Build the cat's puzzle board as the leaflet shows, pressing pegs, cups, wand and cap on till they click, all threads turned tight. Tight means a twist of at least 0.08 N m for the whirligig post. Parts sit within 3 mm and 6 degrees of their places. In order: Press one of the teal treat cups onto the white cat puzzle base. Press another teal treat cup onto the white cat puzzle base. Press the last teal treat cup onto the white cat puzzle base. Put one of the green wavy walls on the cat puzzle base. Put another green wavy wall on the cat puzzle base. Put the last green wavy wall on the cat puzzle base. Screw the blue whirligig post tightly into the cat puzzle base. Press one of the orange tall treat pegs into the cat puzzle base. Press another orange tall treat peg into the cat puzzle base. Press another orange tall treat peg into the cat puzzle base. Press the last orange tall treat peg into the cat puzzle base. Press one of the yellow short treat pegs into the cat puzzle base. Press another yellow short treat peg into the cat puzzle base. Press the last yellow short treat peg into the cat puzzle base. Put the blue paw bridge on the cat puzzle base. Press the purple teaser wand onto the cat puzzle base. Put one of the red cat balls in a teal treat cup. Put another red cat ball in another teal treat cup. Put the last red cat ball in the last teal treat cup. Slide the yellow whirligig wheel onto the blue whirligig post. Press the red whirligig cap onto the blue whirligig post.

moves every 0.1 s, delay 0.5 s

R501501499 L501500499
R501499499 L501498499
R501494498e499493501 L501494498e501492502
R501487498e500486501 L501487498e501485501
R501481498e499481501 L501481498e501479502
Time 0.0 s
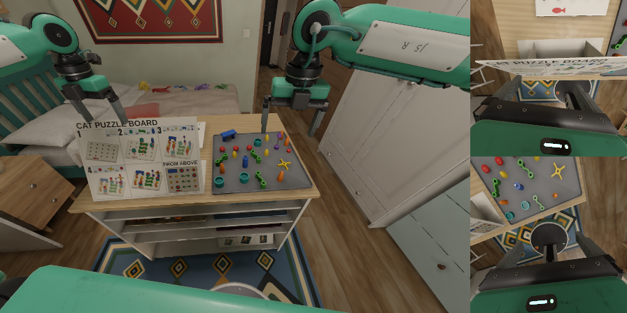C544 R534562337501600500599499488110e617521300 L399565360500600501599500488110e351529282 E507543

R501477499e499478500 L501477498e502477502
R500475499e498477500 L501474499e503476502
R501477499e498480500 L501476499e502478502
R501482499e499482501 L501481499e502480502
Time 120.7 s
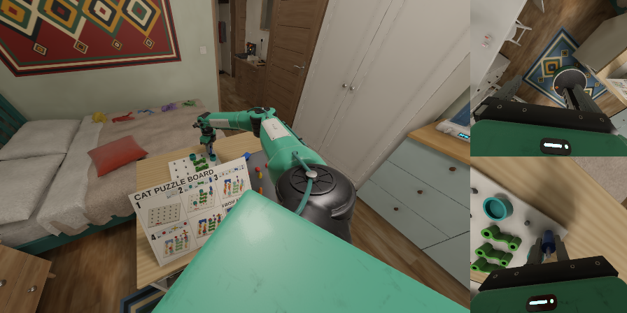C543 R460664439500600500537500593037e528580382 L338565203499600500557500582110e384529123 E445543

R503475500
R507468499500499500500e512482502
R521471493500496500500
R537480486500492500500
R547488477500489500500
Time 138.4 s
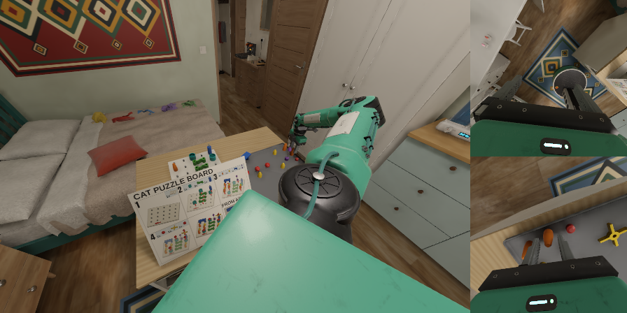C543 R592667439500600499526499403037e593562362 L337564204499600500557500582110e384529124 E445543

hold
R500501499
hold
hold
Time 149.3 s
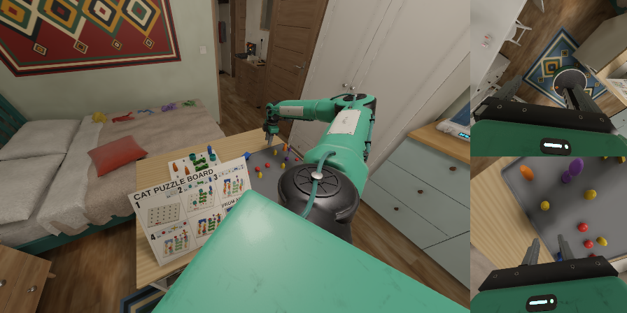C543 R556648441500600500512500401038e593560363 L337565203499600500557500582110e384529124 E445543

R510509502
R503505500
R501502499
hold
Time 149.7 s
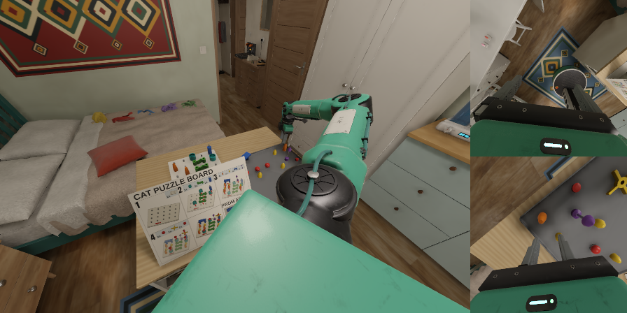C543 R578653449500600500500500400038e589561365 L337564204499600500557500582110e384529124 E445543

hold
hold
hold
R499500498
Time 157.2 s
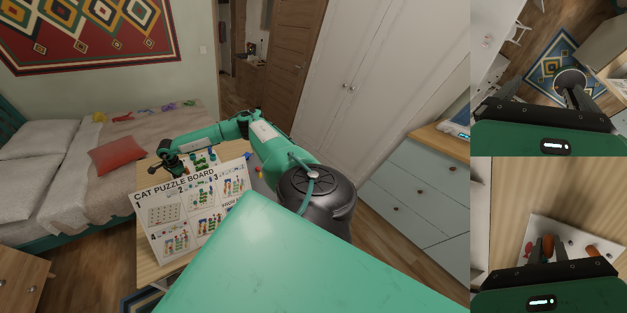C543 R427665379500600500418500557023e516581381 L338565203499600500557500582110e384529124 E445543

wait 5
R501500500
hold
hold
R500501500
R500503501
R501505500
R501505499
R501506499
R501507500
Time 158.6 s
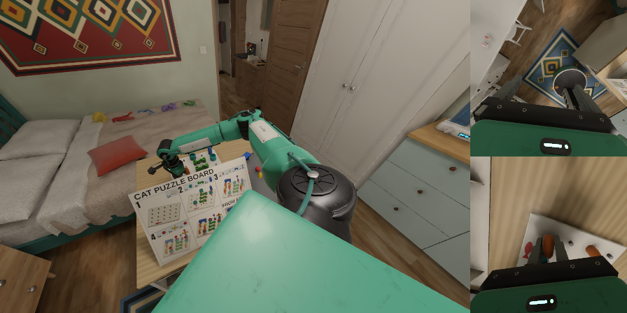C543 R427665379500600500418500557023e516582381 L338565203499600501557500582110e384529124 E445543

R501506500
hold
R501504501500501500500
hold
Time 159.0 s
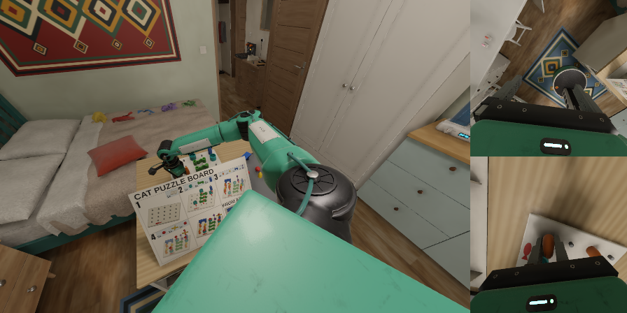C543 R427667379500600500418500557023e515582380 L338565203499600501557500582110e384529124 E445543

hold
R501506501
R501510501
R501512501
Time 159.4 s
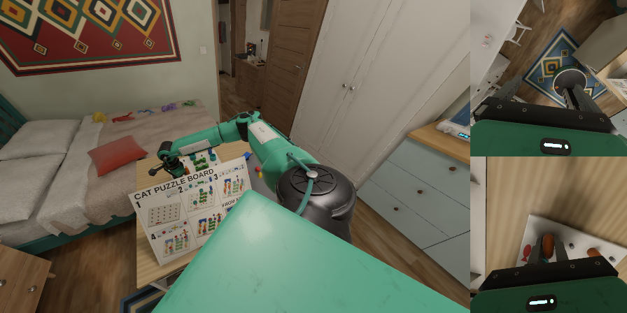C543 R427668379500600500418500557023e515583380 L337565203499600501557500582110e384529124 E445543

R501513501
R501511501
hold
hold
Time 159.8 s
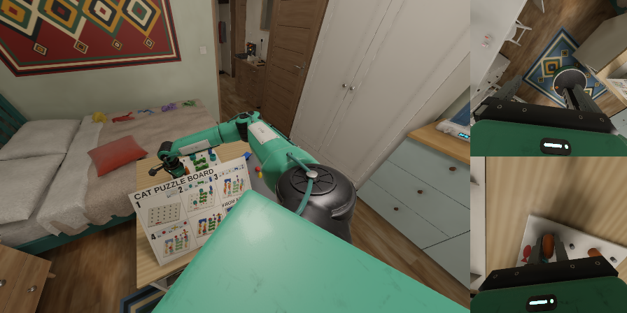C543 R427669379500600499418501558023e514584380 L337565203499600501557500582110e384529124 E445543

R502506501
R502503501
R502500501
R501498501
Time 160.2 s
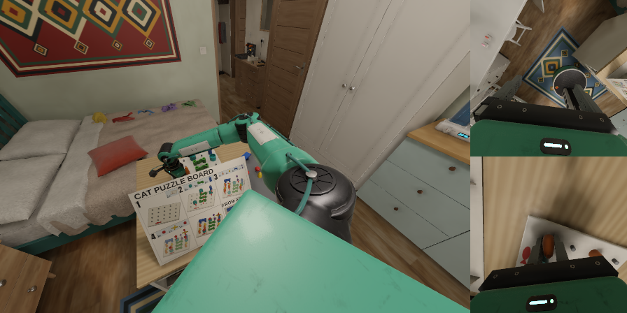C543 R426670379500600500418500558023e513584381 L337565204499600501557500582110e384529125 E445543

hold
hold
hold
hold
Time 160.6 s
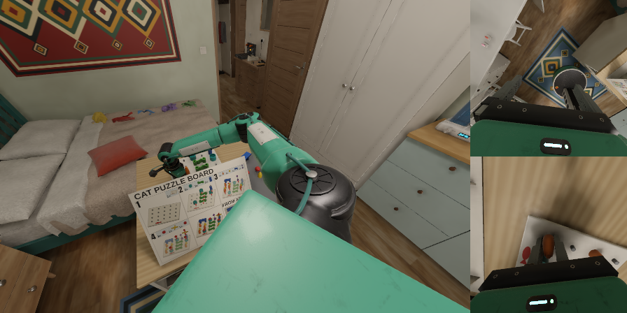C543 R427670379500600500418501558023e515584380 L337565204499600500557500582110e384529124 E445543

R501498501501500500512
hold
hold
hold
R501497499
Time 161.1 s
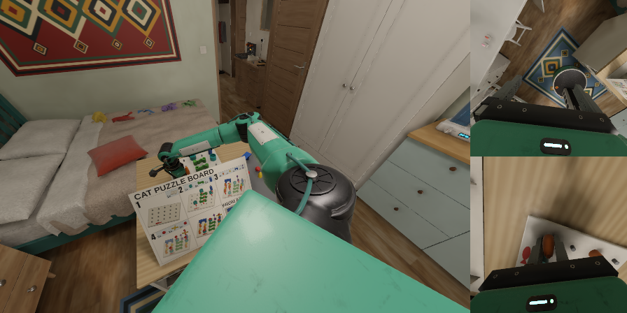C543 R427670379500600499418501558023e515584380 L338565203499600500557500582110e385529124 E445543

R501490499
R501479500
R501467500e503483504
R504465501500499500500e507482504
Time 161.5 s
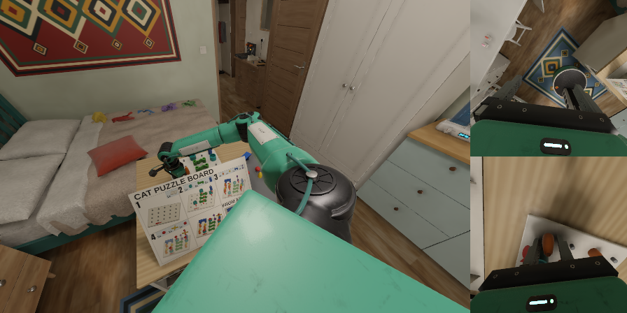C543 R427669379501600500418500558035e515584380 L338565203499600501557500582110e384529124 E445543

R511472505500498500500e512485504
R524480510499493500500
R539486516500485500500
R551490520500478500500
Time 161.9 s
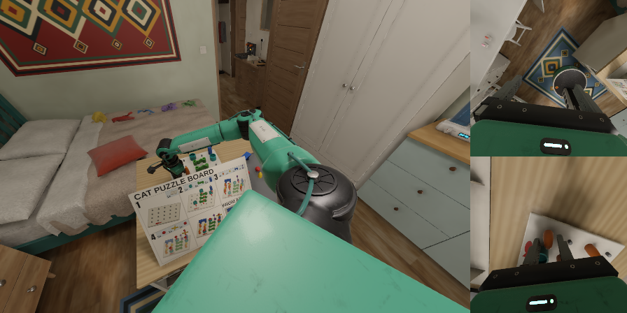C543 R427660379500600500418500558035e516579381 L338565203499600500557500582110e384529124 E445543

R557493520500473500500
R560495518500471500503
R561496515500470500500
R561497513500468500500
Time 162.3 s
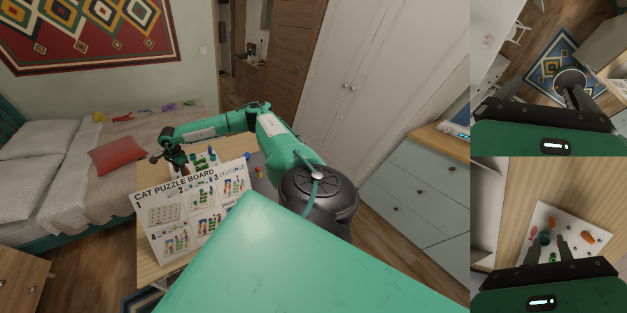C543 R437650383500600500412500547035e528574383 L338565203500600501557500582110e385529124 E445543

R561498511501467500500
R562499509501467500500
R563500507500467500500
R562500504500467500500
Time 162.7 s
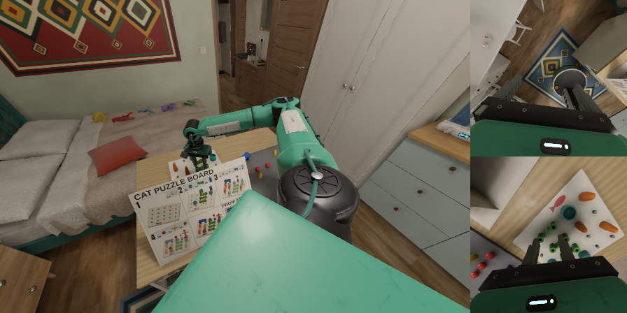C543 R463647391500600500400500505038e552569381 L338565203499600501557500582110e384529124 E445543

R562500503500467500500
R562500501501468499500
R562501498501468499500e543489468
R563502496500468500500e541490464
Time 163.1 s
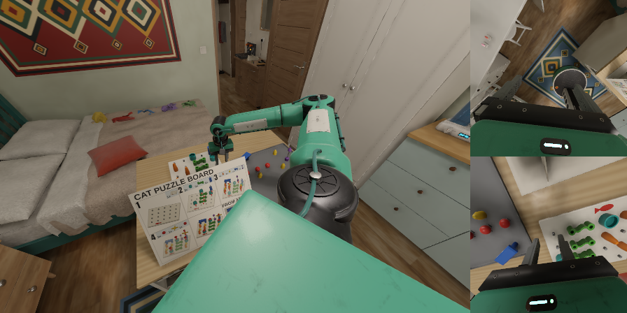C543 R490646395500600500410500456038e576565373 L337565203499600501557500582110e384529124 E445543

R562502495500468500500e537489463
R562503493500469500500
R561503490500469500500
R561503488501470499500e527486460
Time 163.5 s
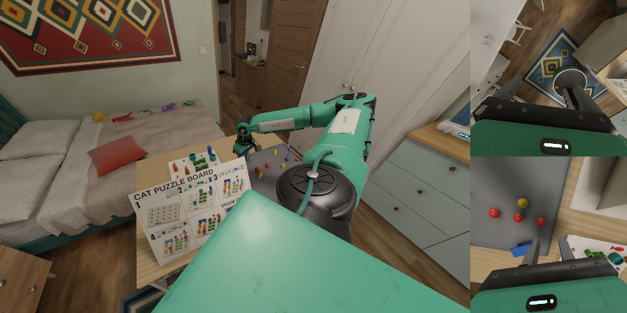C543 R517646396500600500442501418038e597558360 L337565203499600500557500582110e384529124 E445543

R561504486501472499500e524487460
R560505484500474500500e521487460
R560507482500475500500e518487460
R558508480500479500500e516489460
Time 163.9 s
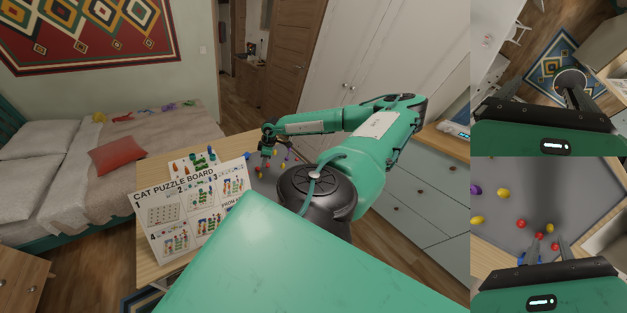C543 R545646393500600500487500401038e612552343 L337564204499600500557500582110e384529124 E445543

R555509479500484499500e512491465
R547511480500489499500e509494471
R535513484500495500500
R522512489
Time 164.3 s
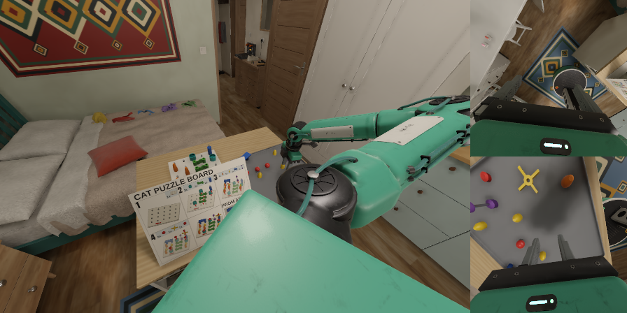C543 R571649386500600500527500404038e621546324 L337565204499600500557500582110e383529124 E445543

R511509494
R503506498
R501503499
hold
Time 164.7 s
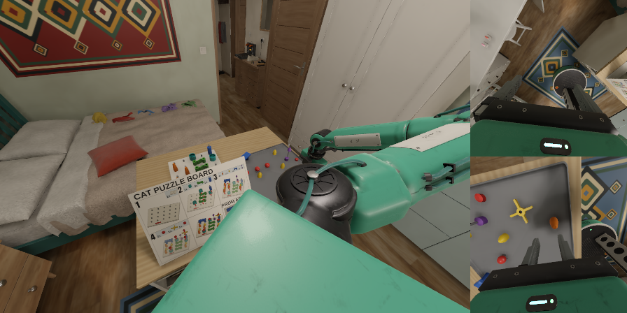C543 R591653378500600500543500410038e626544312 L337565204499600501557500582110e383529125 E445543

hold
hold
R499507500
R497515501
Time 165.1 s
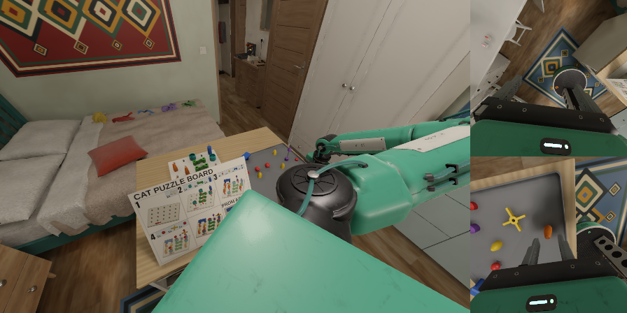C543 R594656376500600500543500410038e626544311 L337565204499600500557500582110e383529124 E445543

R498523501e499512510
R500529500e499514510
R501528500501499500500
R501523499
R500515499500500500500
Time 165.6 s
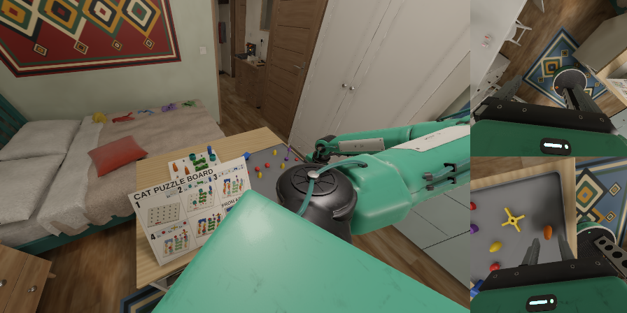C543 R593659377500600500543500410038e625545313 L337565204499600501557500582110e383529125 E445543

R500508499
R501504499
hold
hold
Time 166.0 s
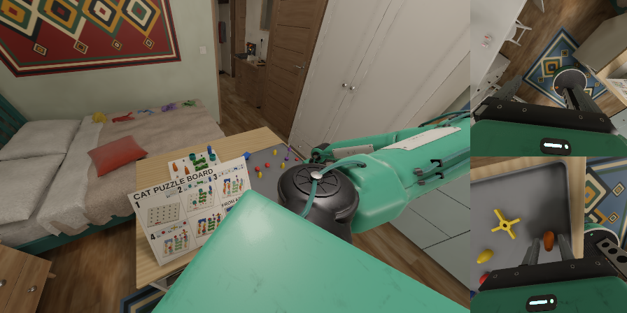C543 R593670376500600500544500410038e624551318 L337564204499600500557500582110e383529124 E445543

R501500499500500500462
hold
hold
hold
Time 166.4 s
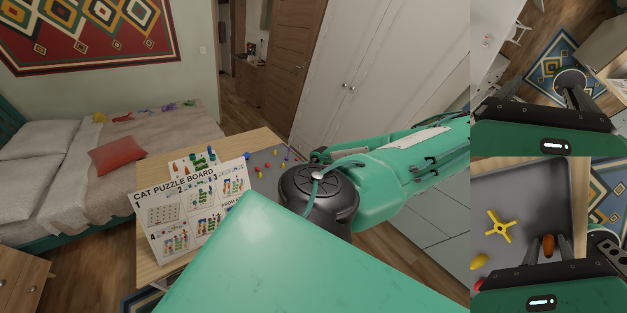C543 R593672377500600500544500410038e624551320 L337564204499600500557500582110e383529124 E445543

hold
hold
R500494500
R498485501e503494491
R490477504500497500500e502492493
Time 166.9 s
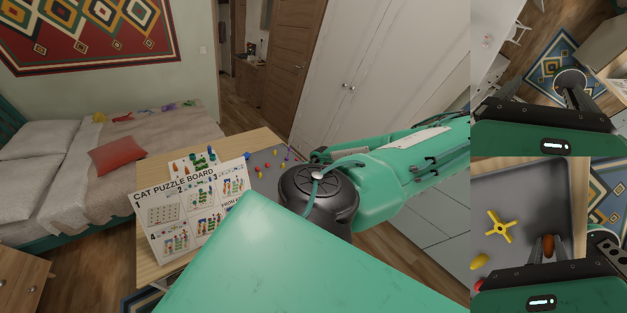C543 R593672376500600500544500410023e624551320 L337564204499600500557500582110e383529124 E445543

R479472511500494500500e498491502
R464476518500492500500e493496516
R451484524500490500500e488503530
R445490526500490500500e485508536
R444494524500490500500e482511538
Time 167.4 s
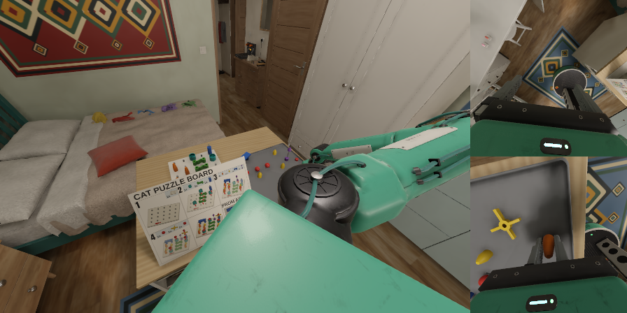C543 R591666378500600500545500411022e624550318 L337565204499600500557500582110e383529124 E445543

R443496522500491501500e479512539
R442497520500492501500e475510541
R442498518501492500500e473512539
R441498517501492500500e470513538
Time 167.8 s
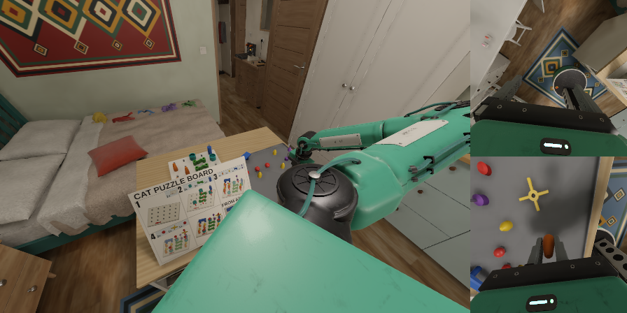C543 R572657388500600500557500418022e620550329 L337565204499600500557500582110e383529125 E445543

R441499514500493500500e465514538
R440499513500493500500
R439501510500493501500
R439501507500494501500
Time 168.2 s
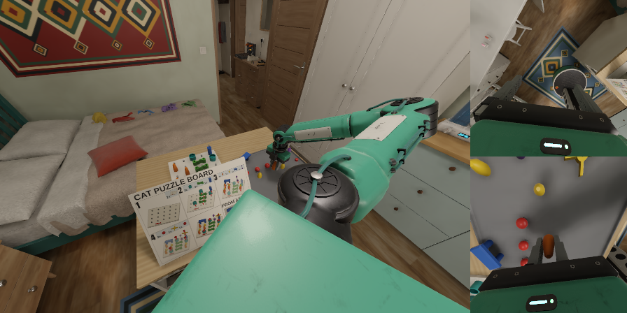C543 R546657397500600500568500426022e609556347 L337565204499600500557500582110e383529124 E445543

R439502504501494500500
R439504501501495500500
R441506497500496501500
R445508493500496501500
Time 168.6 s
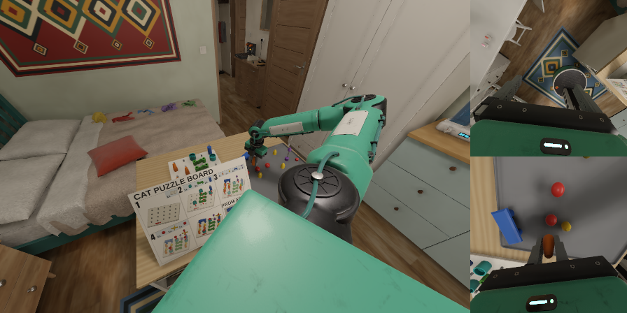C543 R519656403500600500575500434022e592561363 L337565204499600500557500582110e384529124 E445543

R457510492e461505515
R470511492e470504510
R485510495
R496508497500500500500
